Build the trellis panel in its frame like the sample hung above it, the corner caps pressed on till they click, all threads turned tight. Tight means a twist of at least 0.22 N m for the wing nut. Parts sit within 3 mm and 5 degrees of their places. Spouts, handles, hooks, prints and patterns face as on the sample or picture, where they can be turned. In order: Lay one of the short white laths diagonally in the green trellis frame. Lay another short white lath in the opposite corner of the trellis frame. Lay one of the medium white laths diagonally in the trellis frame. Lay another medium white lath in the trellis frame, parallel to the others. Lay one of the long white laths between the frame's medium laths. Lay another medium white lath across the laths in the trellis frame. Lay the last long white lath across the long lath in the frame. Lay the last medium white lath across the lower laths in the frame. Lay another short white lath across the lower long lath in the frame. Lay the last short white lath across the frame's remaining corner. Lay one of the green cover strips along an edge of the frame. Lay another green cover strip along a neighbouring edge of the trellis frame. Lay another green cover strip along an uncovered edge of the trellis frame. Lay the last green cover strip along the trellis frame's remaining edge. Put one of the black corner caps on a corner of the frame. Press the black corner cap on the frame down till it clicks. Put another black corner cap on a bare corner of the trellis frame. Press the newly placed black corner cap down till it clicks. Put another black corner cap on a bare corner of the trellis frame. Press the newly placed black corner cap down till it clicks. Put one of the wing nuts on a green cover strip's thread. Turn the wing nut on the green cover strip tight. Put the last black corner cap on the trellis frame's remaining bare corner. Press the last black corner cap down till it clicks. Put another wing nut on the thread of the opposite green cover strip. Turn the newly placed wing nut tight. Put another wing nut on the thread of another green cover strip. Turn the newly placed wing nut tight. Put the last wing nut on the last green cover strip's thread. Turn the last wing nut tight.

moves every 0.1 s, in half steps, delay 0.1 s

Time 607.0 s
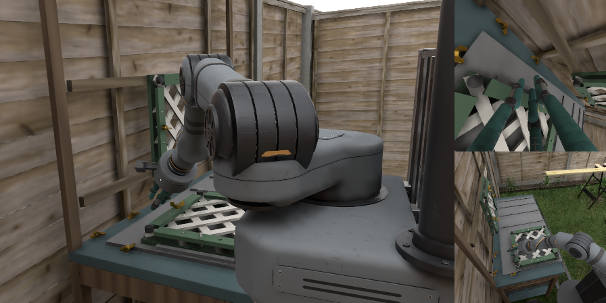C513 R448593515456567559439429535025e493505427

R460502534502520530500
R454508539502518530500
R453516544503514528500
R457524543501510519500
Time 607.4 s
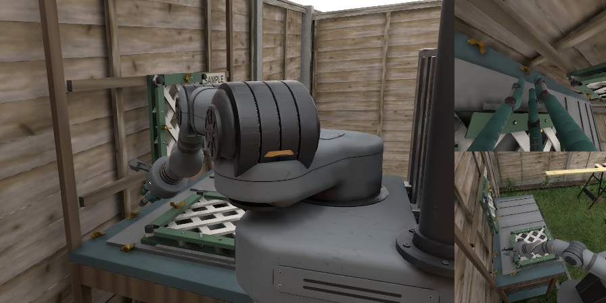C513 R438594523450556567462417541025e490518427

R465528540500504510500
R470530537
R476530535
R480524527502500499497
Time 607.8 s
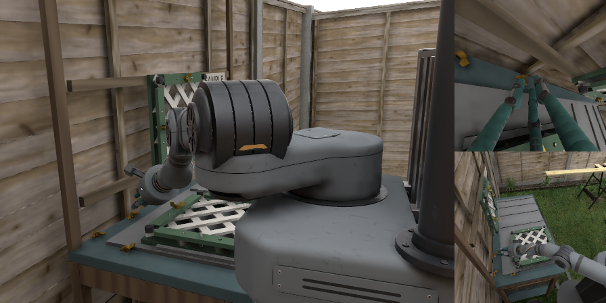C513 R431600532449552568469415542025e484528433

R486516518
R491506509
hold
R500500500
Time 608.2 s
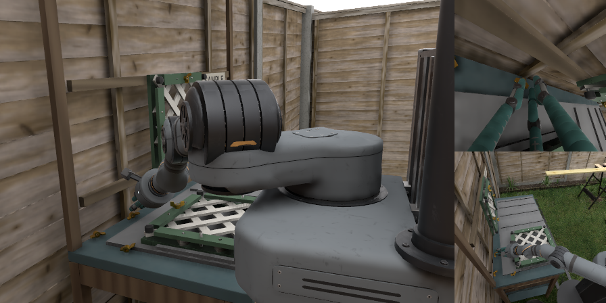C513 R429603535449552569469415542022e481533437

hold
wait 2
R494504505
R487508509
R485512513
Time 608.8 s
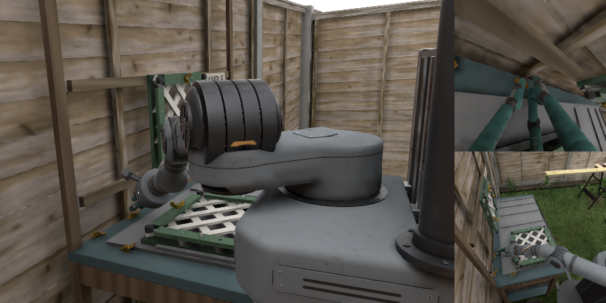C513 R428604536449552569469415542022e480534438

R488514514
R491512511
R493508510
R495510504
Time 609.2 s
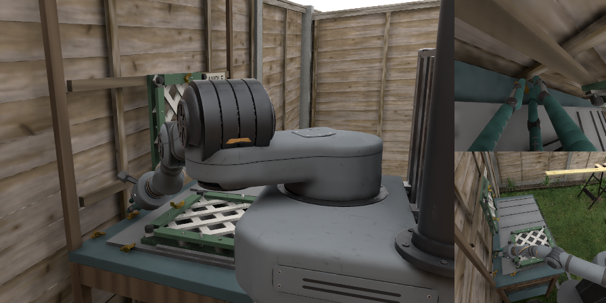C513 R425606539449552569469415542022e479537441

R498510501
R500506500
R501504502
R500502500498500501500
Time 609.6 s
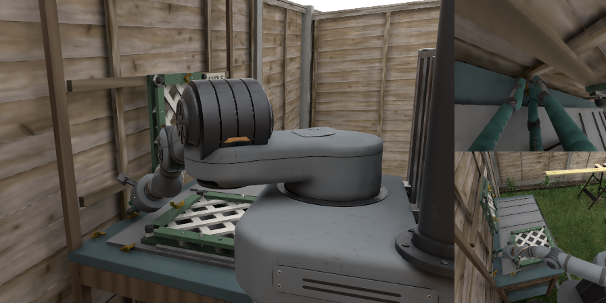C513 R425608539449552569469415542022e479538441

R500498500498500501537
R499496498
hold
hold
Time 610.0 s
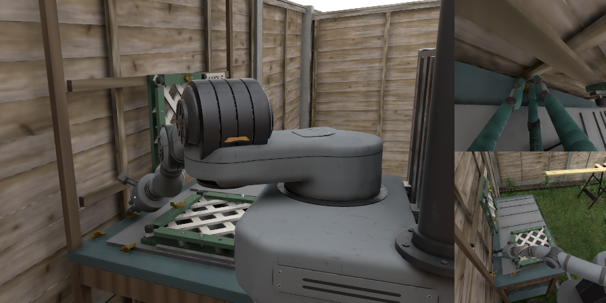C513 R425608539449552568469415542027e479538442

hold
hold
hold
hold
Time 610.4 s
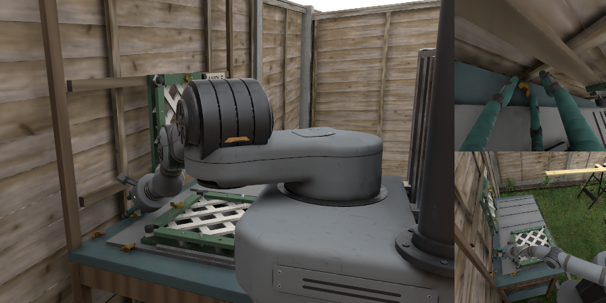C513 R425608539449552568469415542059e479538441

hold
hold
R507494493
R512488486500500500487
R513486483
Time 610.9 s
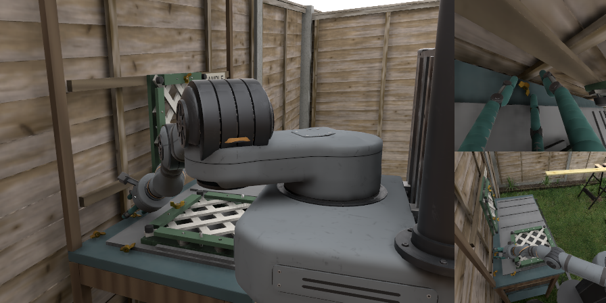C513 R426606538449552568469415542059e480536440

R511490485500500500475
R504494495
R498496504500500500476
R494500509
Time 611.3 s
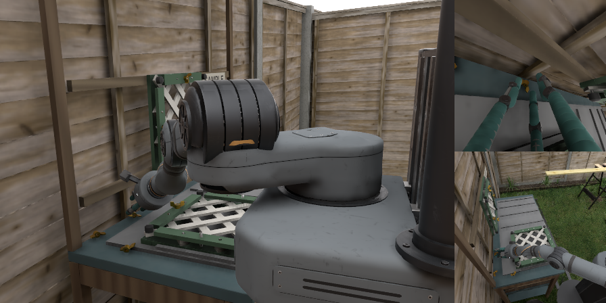C513 R427605536449552568470415542030e481535438

R493502510
R489504513
R491508514
R494508509
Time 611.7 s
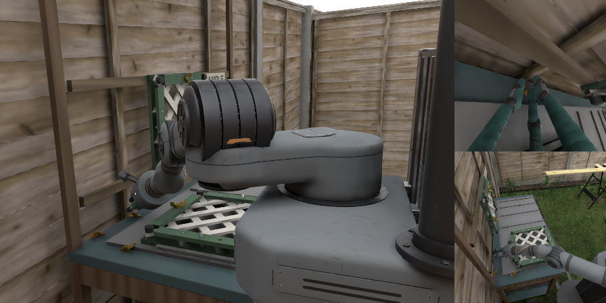C513 R425605538449552568469415542023e479535440

R500508503
R499506498
R500504500
R500504500
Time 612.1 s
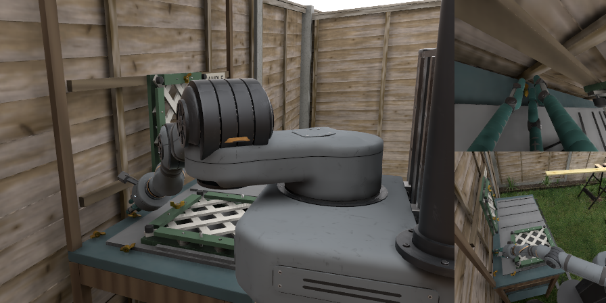C513 R425607539449552568469415542023e479537441

R501506502
R500506500
R500504500
hold
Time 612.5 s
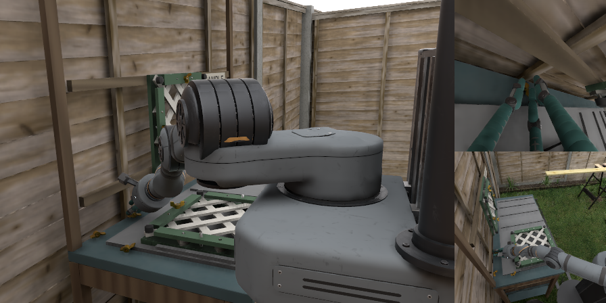C513 R425608539449552568469415542023e479538442

R500502500
hold
R500502500
hold
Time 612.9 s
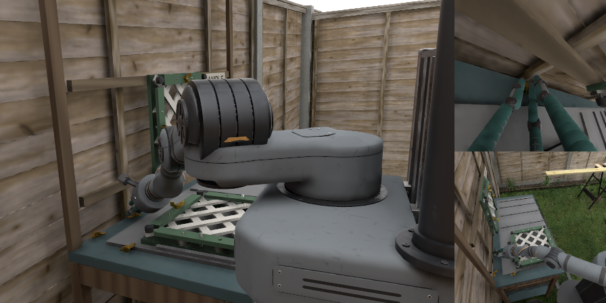C513 R425608539449552568469415542023e479538442

hold
hold
R500500500500500500511
R500496500
R502494499500500500521
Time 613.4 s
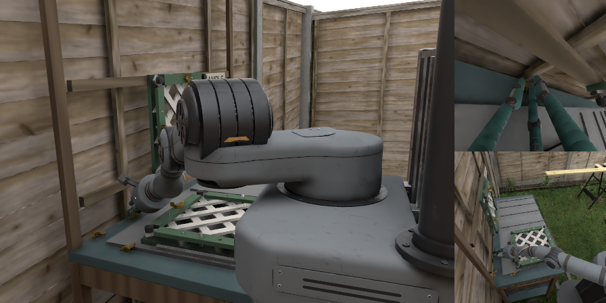C513 R425608539449552568470415542025e479538441

R500496500
R500496500500500500517
R500498503
R501502502502500499508
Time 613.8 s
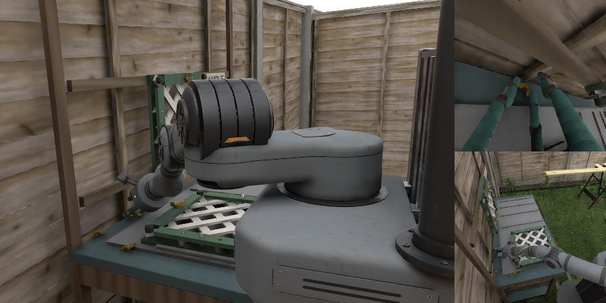C513 R425607539449552568470415542049e479538441

R500506500
R500508500
R500508500
R498504501
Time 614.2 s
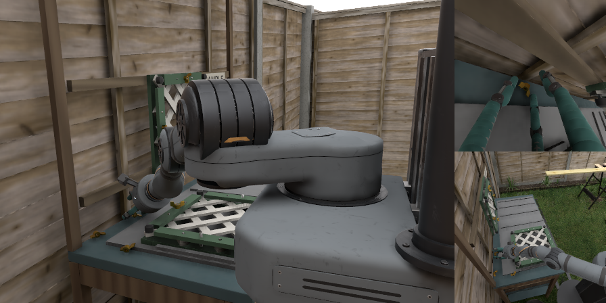C513 R425608539449552569469415542057e479539441

R497502500
hold
hold
R500500500499500498487
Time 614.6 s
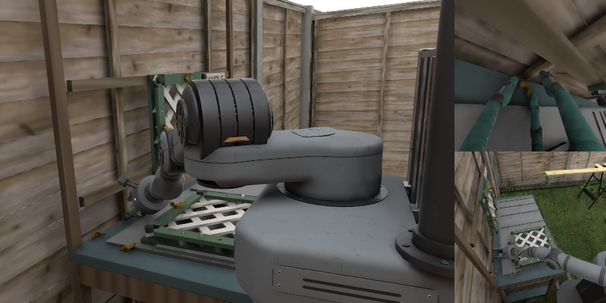C513 R425609539449552569469414542057e479540441

hold
hold
hold
hold
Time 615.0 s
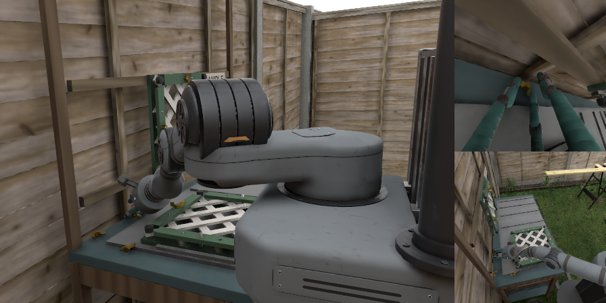C513 R425609539450553569469415542044e479539441

hold
R500500500500500500511
hold
hold
hold
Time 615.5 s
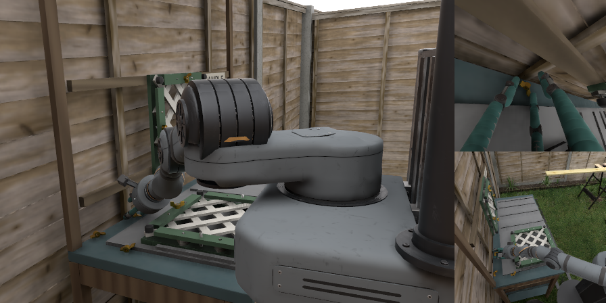C513 R425609539450553569468415542054e479539441

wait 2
R502498499
R502496496
R506492491500500500497
R513488483
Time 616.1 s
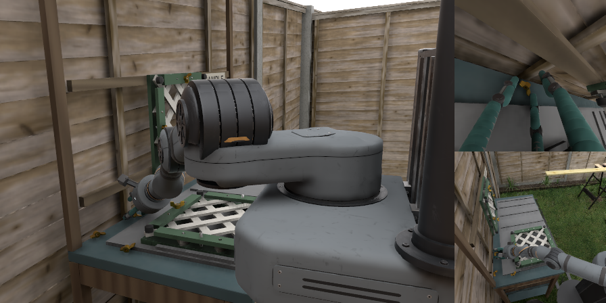C513 R425608539449552569468415542055e479538440

R515486484500500500489
R513480493501500502500
R507482510
R500490520
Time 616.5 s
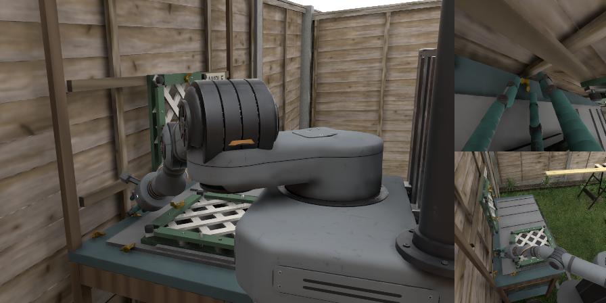C513 R428605536449552569469414542044e481536438

R495498524
R491506519
R494508512
R496508505
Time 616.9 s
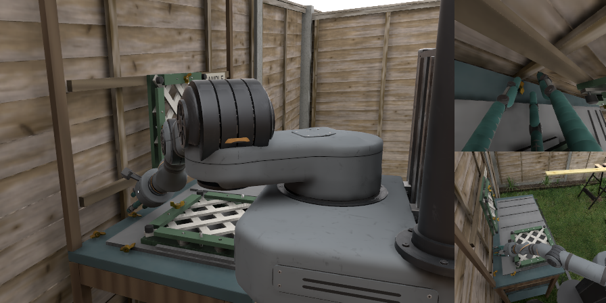C513 R427604541449552569469415542044e480535442

R500510500
R498512497
R499510498
R497508500
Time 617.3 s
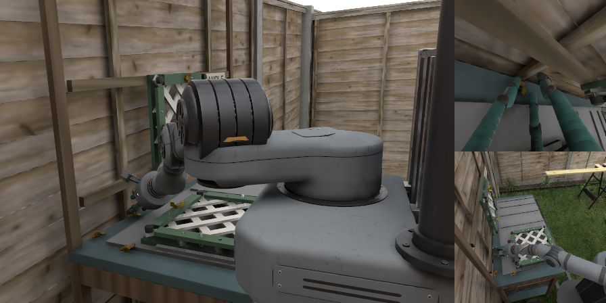C513 R427607541449552569469415542044e480537442

R499506498
R499506498
R500502497
R502496496
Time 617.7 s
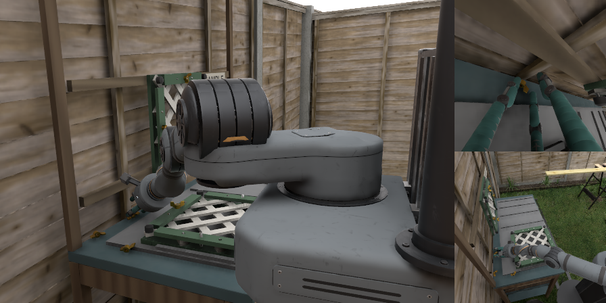C513 R426608541449552569469415542044e479539442

R506488491
R513482483
R515482479
R514484482
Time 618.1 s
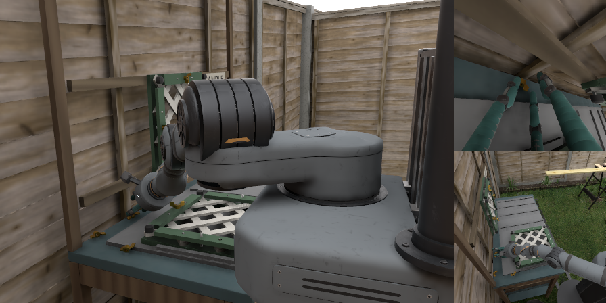C513 R428606539449552569469414542044e481537440

R509492486
hold
hold
hold
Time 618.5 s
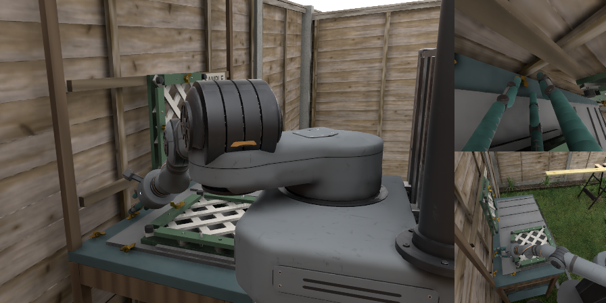C513 R430604535449552569469414542044e482534437

R505492494
R513480483
R522464472e518456480
R527456466e523448474
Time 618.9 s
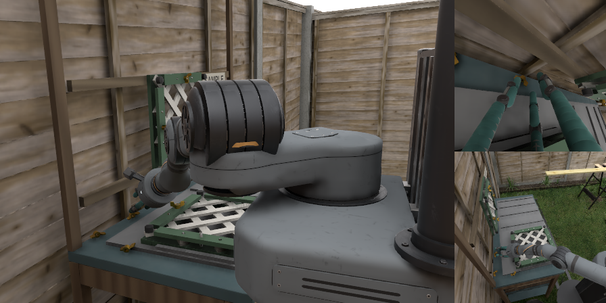C513 R431602534449552569469415542044e483532435

R523462471e521458475
R514476482e515474479
R507490493
hold
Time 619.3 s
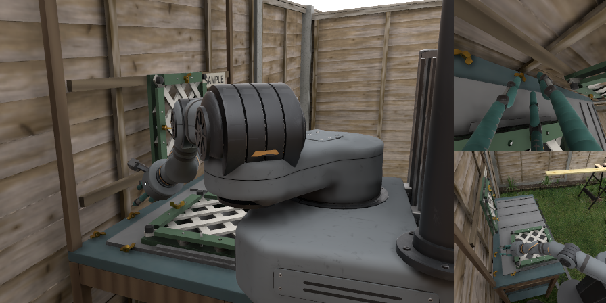C513 R436594528449552569469414542044e488524430

hold
hold
B500499500
B500490500
B498476500
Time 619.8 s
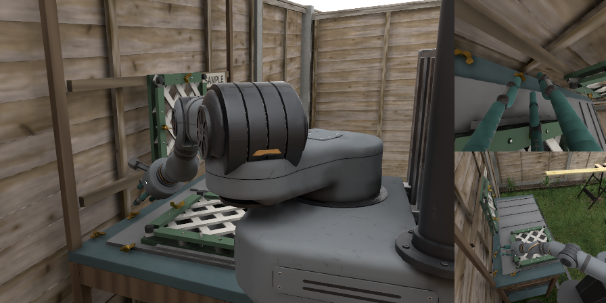C513 R436593528449552569469414542044e488523430

B497466501
R506502508498500501500 B497465501
B498475500
hold
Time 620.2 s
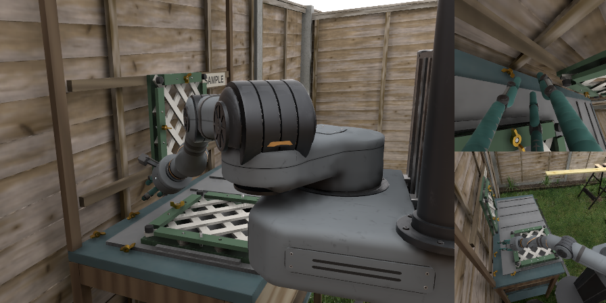C513 R441594540449552569469415542044e493523441

hold
hold
hold
hold
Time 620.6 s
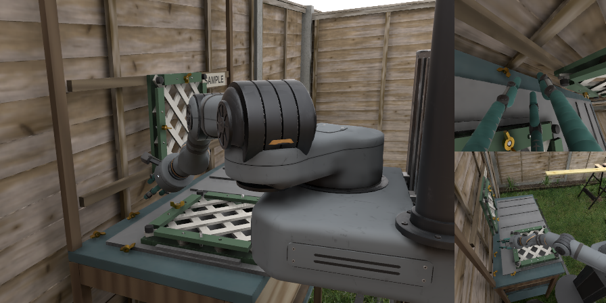C513 R441593541449552569469414542044e494523443

hold
hold
R497502500498494494500
R496506501496486488500
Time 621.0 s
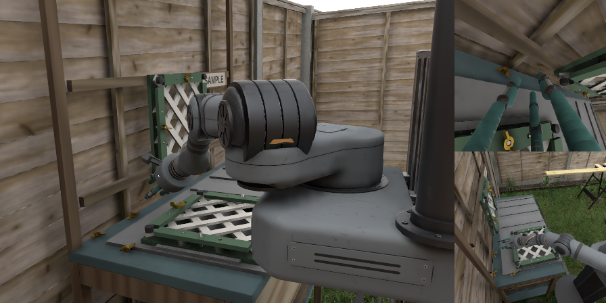C513 R442594541449552568468415542044e493522445

R491508501495480484500
R487512499494474482496
R487510499494472482500
R489510498494470482495
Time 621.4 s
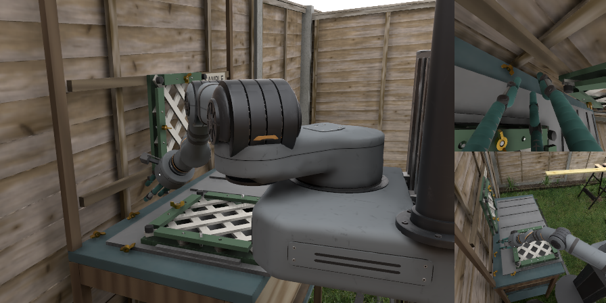C513 R440595541446560560454420539042e492516452

R489510498494468485500
R490510500495468486500
R489510498495468486500
R489510498495468489496
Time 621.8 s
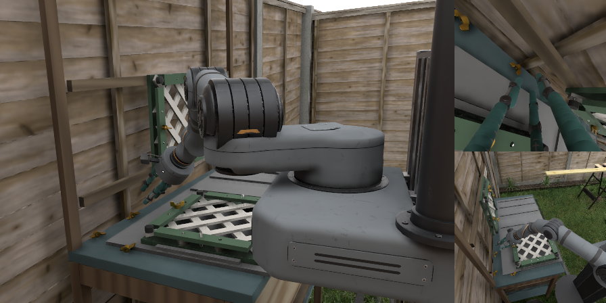C513 R437598541442569544436428529037e490510464

R489510498496468491500
R490510500497466492497
R489508498497466492500
R489508498496466495497
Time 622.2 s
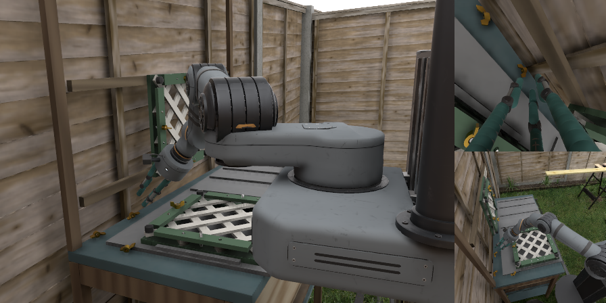C513 R435600541439575525425435511031e490509478

R489510498498466497500
R490510500499468498497
R490508500498476501500
R490510500498486501500
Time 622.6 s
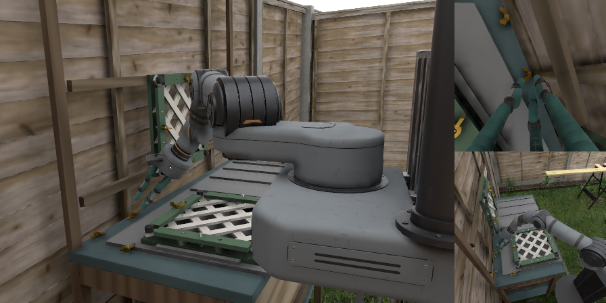C513 R432602541437577510422437495025e491512485

R493506500500494500500
R496502498500498500500
hold
R500500500
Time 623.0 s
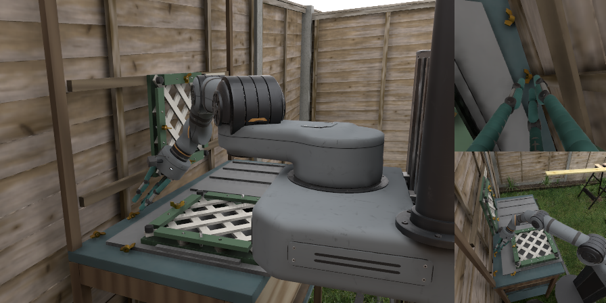C513 R431603541437577505423437490025e492515488

hold
hold
R496506501499498506500
R491512501498498511500
R488518504
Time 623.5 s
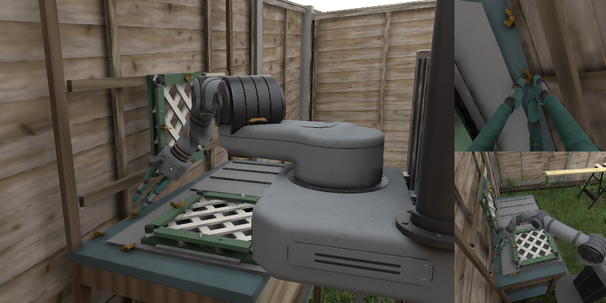C513 R430604541434575504425435489025e493519489

R484518505501500504500
R480520500
R483520500
R484516502
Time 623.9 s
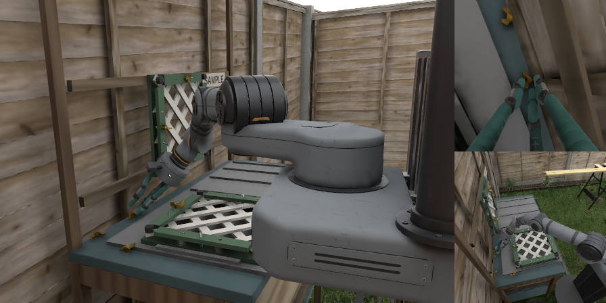C513 R427608541432573504427433489025e492523490

R490512503
R494508502
R497502500
R497502500500500500484
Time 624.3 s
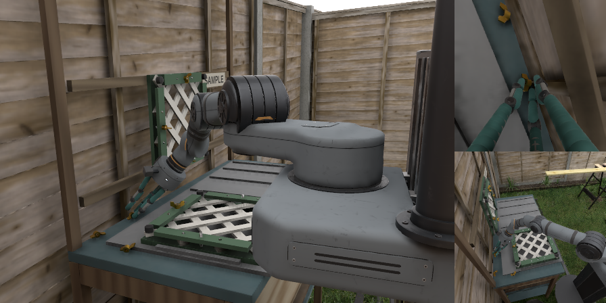C513 R425610541432573504427433489025e491526490

hold
hold
hold
hold
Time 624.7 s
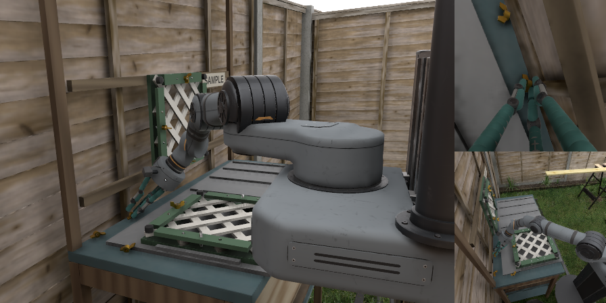C513 R425611541432573504427433490017e491526490

hold
hold
hold
hold
